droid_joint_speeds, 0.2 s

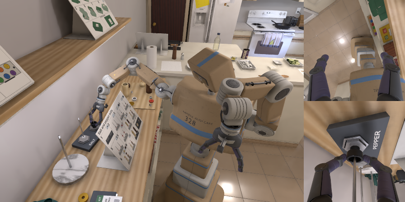R joints 39 115 -65 96 -29 19 1, 307 -667 71, 54 0 -84, 1 100 0, 36, tips 0 -25 146, 0 27 146. L joints 159 -5 -142 73 -72 79 -124, 378 157 341, 0 0 -100, 0 -100 0, 126, tips 0 75 146, 0 -74 147. Torso joints 462. Base. Camera 890 187 902, -69 -45 -56, -55 83 1

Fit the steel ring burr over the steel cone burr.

[0.02, -0.08, -0.16, -0.03, 0.13, -0.06, -0.03, 0.84, 0.000, 0.000, 0.000, 0.000, 0.000, 0.000, 0.00, 0.00, 0.00, 0.00, 0.00, 0.00, 0.00, 0.00, 0.000, 0.000, 0.000, 0.000, 0.000, 0.000, 0.000, 0.000, 0.000, 0.00]
